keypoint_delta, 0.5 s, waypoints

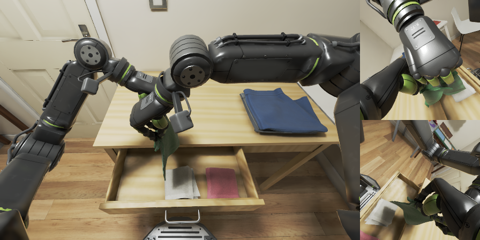R -67 327 229, 11 99 7, -99 11 -1, 0, tips 14 34 124, 22 46 124, 7 47 125, -13 47 122, -28 49 109. L -52 324 304, 19 98 -7, -98 19 -1, 0, tips 16 -35 124, 21 -50 126, 2 -48 125, -13 -47 122, -28 -49 109. Base. Head 0 49. Camera 1346, 0 75 66, 100 0 0

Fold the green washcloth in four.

R491561470503499498503500498t505535484i496482490m499490494r500501500l500500500 L492561471502500499502499499t504462481i498523489m503510494l500500500 B500500500 E499500
